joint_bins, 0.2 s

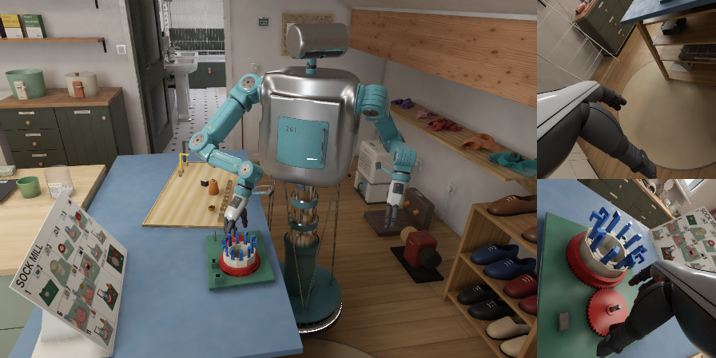R joints 46 30 -73 105 13 -89 81, 458 -136 62, -3 -5 -100, 97 -24 -2, 71, tips 15 -12 123, 16 105 124, 6 44 74. L joints -45 14 34 144 38 -73 -4, 192 365 90, -14 -3 -99, -99 -5 14, 96, tips 15 12 123, 21 -106 124, 4 -106 125. Torso joints 392. Base. Camera 1375 311 794, -84 -30 -45, -34 94 1

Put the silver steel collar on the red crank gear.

129 142 131 148 134 126 121 135 128 140 129 127 114 127 128 128 128 128 128 128 128 128 128 128 255 128 128 128 128 128 128 128 128 128 128 128 128 128
